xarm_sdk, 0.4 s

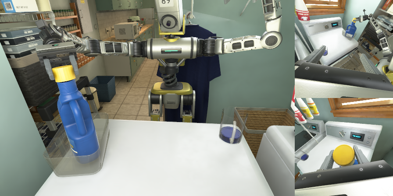R 696 -298 1296, 72 55 -43, 61 -79 0, 57. L 271 284 1463, 62 -63 -47, -71 -70 0, 110. Camera 1144 30 1453, -87 -16 -46, -15 99 -5
right.set_servo_cartesian([695.8, -298.0, 1296.4, 179.9, -64.7, 37.8])
right.set_gripper_position(442)
left.set_servo_cartesian([271.2, 284.3, 1463.1, 180.0, -62.1, -45.3])
left.set_gripper_position(850)

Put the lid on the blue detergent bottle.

right.set_servo_cartesian([697.3, -296.8, 1288.6, 180.2, -56.0, 37.6])
right.set_gripper_position(366)
left.set_servo_cartesian([271.8, 284.9, 1462.9, 179.9, -62.1, -45.2])
